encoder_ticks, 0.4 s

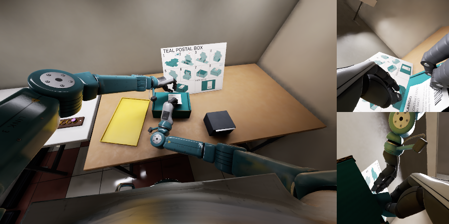R joints 33 3 -75 74 -73 -97 85, 515 -81 948, 75 -54 -40, 45 -3 89, 0, tips 15 41 124, 20 52 125, 4 53 124. L joints 88 5 -122 53 31 14 67, 611 -84 962, 22 -41 -88, -43 77 -47, 4, tips 15 -37 124, 21 -56 125, 4 -56 125. Torso joints 370. Base. Head -6 54. Camera 121 -7 1417, 59 -6 -81, -10 -99 0
2424,2086,1196,2891,1215,949,3018,0,15,41,124,20,52,125,4,53,124,3044,2105,663,2653,2398,2208,2814,4,15,-37,124,21,-56,125,4,-56,125,370,0,0,2048,1982,2661

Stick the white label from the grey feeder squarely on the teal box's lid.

2424,2087,1196,2892,1215,949,3018,0,17,51,120,21,44,121,4,49,123,3003,2063,676,2595,2392,2201,2799,5,15,-37,125,21,-56,126,4,-57,126,370,0,0,2048,1982,2661
